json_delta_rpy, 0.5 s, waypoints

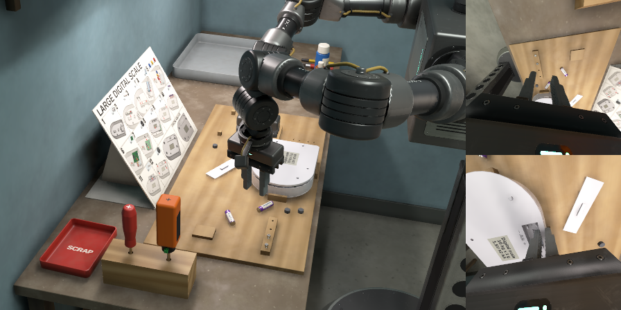R 502 44 69, -2 0 -100, 100 -1 -2, 9. L 452 379 199, -5 -13 -99, 93 -36 0, 30. Base. Camera 311 1420 936, 16 -83 -53, -98 -21 5

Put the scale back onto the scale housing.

{"right": {"position": {"x": -0.2, "y": 0.1, "z": -4.0}, "rotation": {"roll": -0.1, "pitch": 0.2, "yaw": 0.1}, "grip": 0.21}, "left": {"position": {"x": -0.6, "y": 0.3, "z": 0.2}}, "base": {"forward": -0.1, "left": 0.0, "turn_left": 0.0}}
